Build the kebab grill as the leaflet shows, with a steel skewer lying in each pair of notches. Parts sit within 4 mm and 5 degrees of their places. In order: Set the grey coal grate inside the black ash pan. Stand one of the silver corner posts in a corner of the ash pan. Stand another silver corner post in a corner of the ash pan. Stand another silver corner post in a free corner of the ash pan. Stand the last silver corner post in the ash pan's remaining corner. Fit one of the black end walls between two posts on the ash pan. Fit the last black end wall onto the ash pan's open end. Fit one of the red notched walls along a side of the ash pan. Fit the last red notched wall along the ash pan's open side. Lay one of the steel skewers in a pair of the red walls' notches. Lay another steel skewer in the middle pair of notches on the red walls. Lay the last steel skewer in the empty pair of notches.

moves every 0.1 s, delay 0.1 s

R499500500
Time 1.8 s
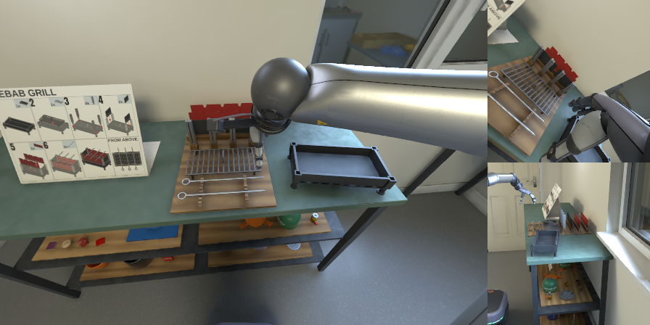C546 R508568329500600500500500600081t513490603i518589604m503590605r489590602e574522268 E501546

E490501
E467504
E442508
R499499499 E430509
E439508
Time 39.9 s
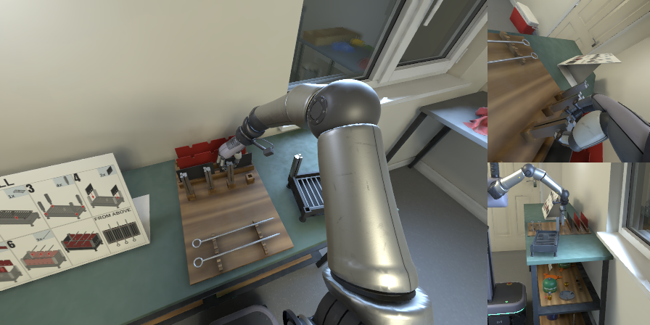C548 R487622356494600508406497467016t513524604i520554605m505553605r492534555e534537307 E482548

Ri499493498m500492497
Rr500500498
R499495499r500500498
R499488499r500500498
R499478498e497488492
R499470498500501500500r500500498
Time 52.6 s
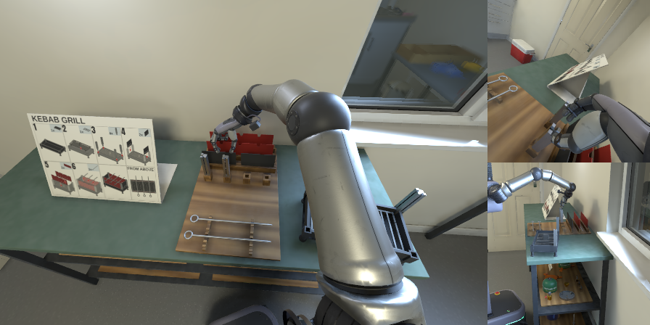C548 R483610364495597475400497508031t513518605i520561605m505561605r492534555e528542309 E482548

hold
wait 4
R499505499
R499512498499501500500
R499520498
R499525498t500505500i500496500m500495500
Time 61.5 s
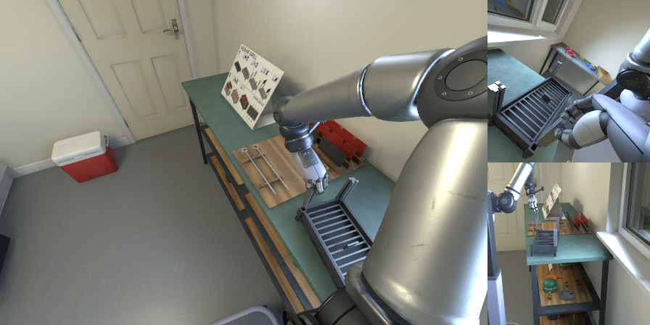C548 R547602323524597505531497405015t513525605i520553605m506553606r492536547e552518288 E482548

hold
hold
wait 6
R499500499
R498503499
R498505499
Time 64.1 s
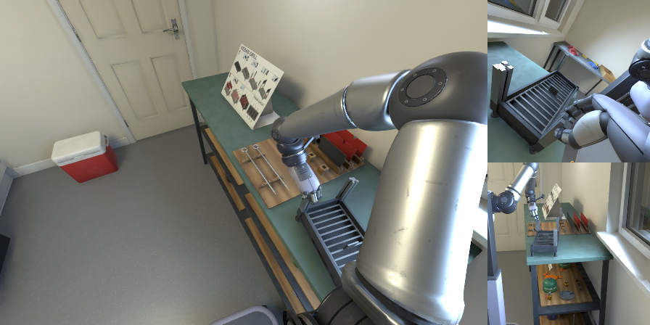C548 R547614324525597505532497405015t513525605i520553605m506553606r492536547e553525296 E482548

R499500499
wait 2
Rt501511497i500495498m499494497
Rt500503500i500499500m500499500
Rt500499500i500501500m500501500
Rt500498500i500503500m500503500
Rt500497500i500504500m500504500
Rt500495500i500505500m500506500r500500501
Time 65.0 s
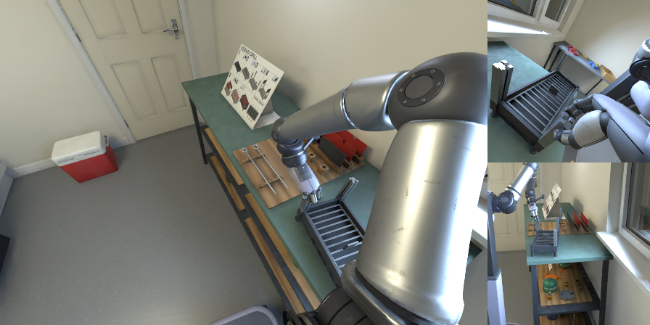C548 R547615324525597505532497405019t513523605i520555605m506554606r492536547e553525296 E482548

R499500499t500492500i500508500m500509500r500499504
Ri500506500m500507500r500498505
Rm500504500r500498505
Rr500499504
Rr500500503
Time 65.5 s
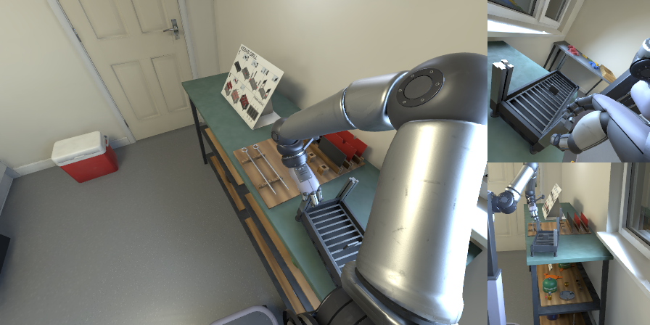C548 R547615324525597505532497405036t513515605i520563605m506564606r492534552e552525296 E482548

hold
hold
hold
R499483500t500498500i500502500m500502500
R497467500500501500500t500502500i500499500m500499500
R484459504500508501500t500507499i500497500m500496499
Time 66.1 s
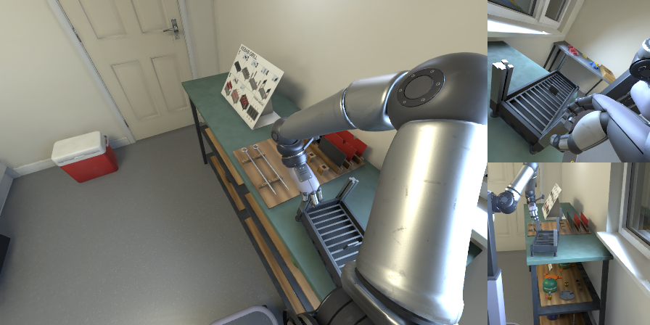C548 R547614324525597505532497405037t513514605i520564605m506564606r492534555e553525296 E482548

R469462508499516502500t500504500i500497500m500496500
R451475513499524503500t500506499i500497500m500497499
R439488517499530504500t500499500i500499500m499500500
R432498519500533505500
R430501519500535506500i500501500m500501500
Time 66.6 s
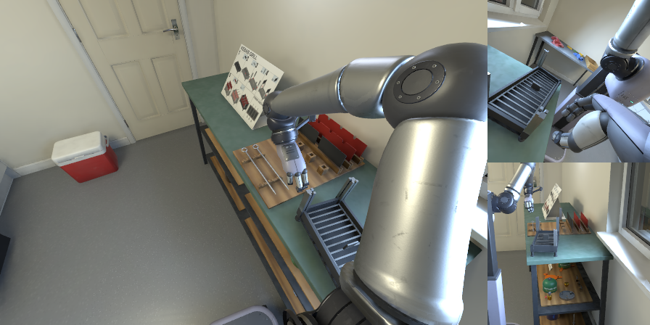C548 R533601328522597499509497400028t513520604i520560605m505561605r492534555e548523296 E482548

R430503519501535506500
R430503518502536506500
R429503518502536506500
R429503518503536505500
R429503518504536505500
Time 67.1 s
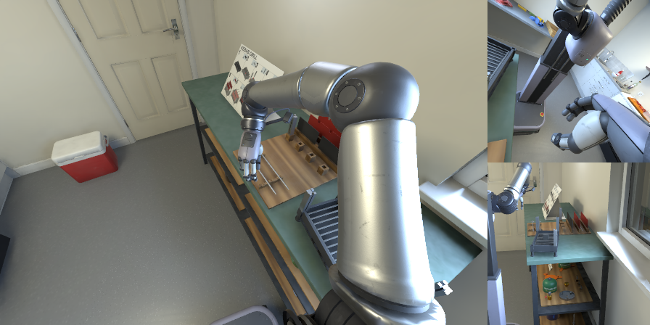C548 R505602335512599491461497408031t513518605i520561605m505562605r492534555e538530303 E482548

R429503518504536505500e475507503
R429502518505536505500
R429503518505536504500
R430503517505535503500
R433503516505534503500
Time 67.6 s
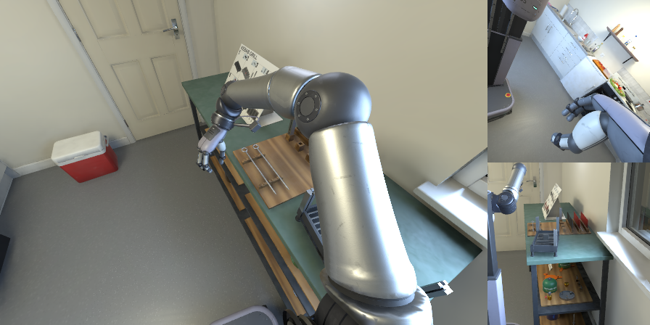C548 R476603343502600493421498438031t513518605i520561605m505562605r492534555e527533304 E482548

R444502514505528502500
R458501510504522502500
R475501506503514501500
hold
hold
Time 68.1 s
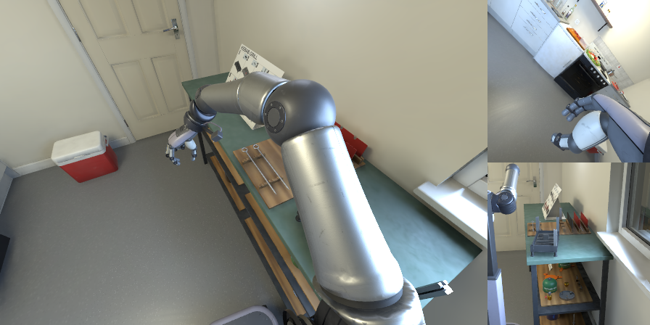C548 R454604348498600498404498471031t513518605i520561605m505562605r492534555e518535303 E482548

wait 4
R500500499
hold
hold
B501501498
B504504493
B508509486
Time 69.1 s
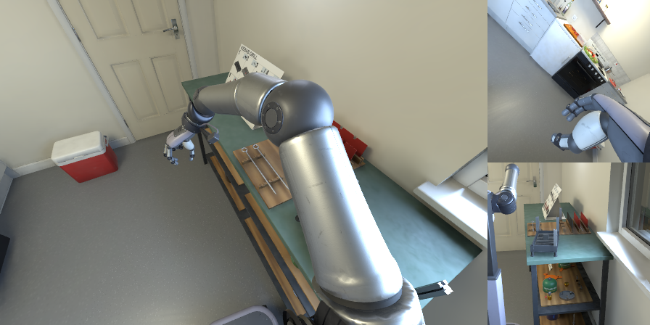C548 R453605348498600499404498473031t513518605i520561605m505562605r492534555e517535303 E482548

R499500500 B512514479
B516518471
B520521464
B524525457
B527529451
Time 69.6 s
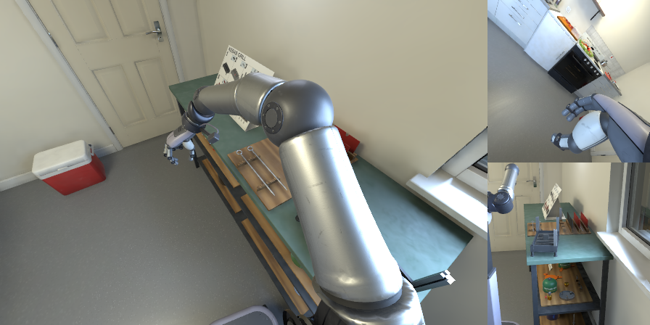C548 R453605348498600499404498473031t513518605i520561605m505562605r492534555e517535303 E482548

B531533445
B534535440
B537538435
B540540431
B542543427
